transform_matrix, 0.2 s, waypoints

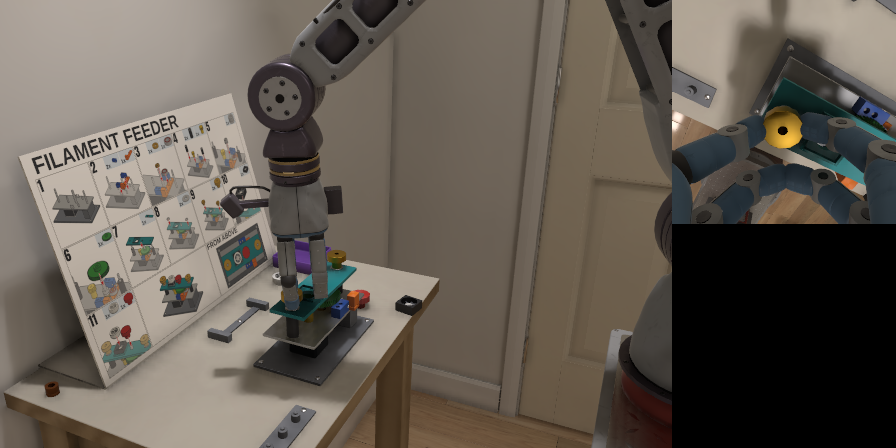R 746 131 113, -5 -3 -100, 50 -87 0, 18, tips 18 -17 145, 18 17 145, -18 5 140, -18 -3 140. Base. Camera 396 762 495, 41 -83 -37, -90 -44 -1
matrix: 0.864 0.501 -0.049 0.746 0.500 -0.865 -0.027 0.131 -0.056 -0.001 -0.998 0.113; gripper: 0.018; thumb: 0.018 -0.017 0.145; index: 0.018 0.017 0.145; middle: -0.018 0.005 0.140; ring: -0.018 -0.003 0.140
base: 0.000 0.000 0.000

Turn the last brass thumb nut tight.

matrix: 0.920 0.388 -0.052 0.745 0.387 -0.922 -0.021 0.133 -0.056 -0.001 -0.998 0.114; gripper: 0.004; thumb: 0.018 0.028 0.111; index: 0.018 -0.039 0.093; middle: -0.018 -0.038 0.100; ring: -0.018 0.039 0.099
